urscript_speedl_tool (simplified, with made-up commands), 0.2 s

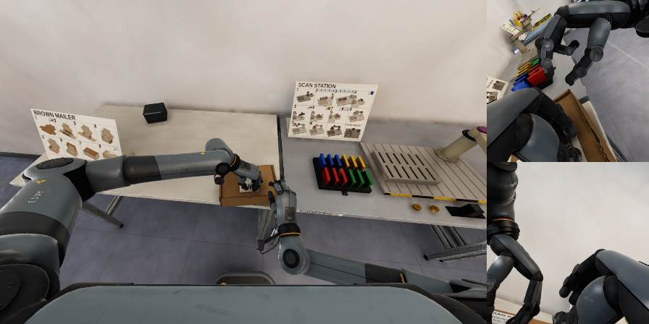R 104 519 289, -21 50 84, 22 -81 54, 19, tips 17 29 124, 25 64 124, 6 65 124, -13 40 66. L 27 574 331, 3 100 -7, -100 3 -7, 14, tips 17 -32 123, 25 -62 125, 6 -62 124, -14 -63 121. Base. Head 0 51. Camera 671, 0 78 63, 100 0 0

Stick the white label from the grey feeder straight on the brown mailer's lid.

right: speedl(in_tool([-0.013, 0.018, -0.010, 0.00, 0.00, 0.00]), a=5)
right: rq_move(166)
right: set_thumb([-0.004, -0.043, 0.002])
right: set_index([0.006, 0.040, 0.000])
right: set_middle([0.000, 0.045, 0.000])
right: set_ring([0.000, 0.000, 0.000])
left: speedl(in_tool([0.003, -0.003, -0.036, 0.00, 0.00, 0.00]), a=5)
left: rq_move(176)
left: set_thumb([-0.004, 0.051, -0.001])
left: set_index([0.006, -0.041, -0.003])
left: set_middle([0.000, -0.052, 0.002])
left: set_ring([0.000, -0.038, 0.000])
set_base([0.000, 0.000, 0.00])
set_head([0.00, 0.00])
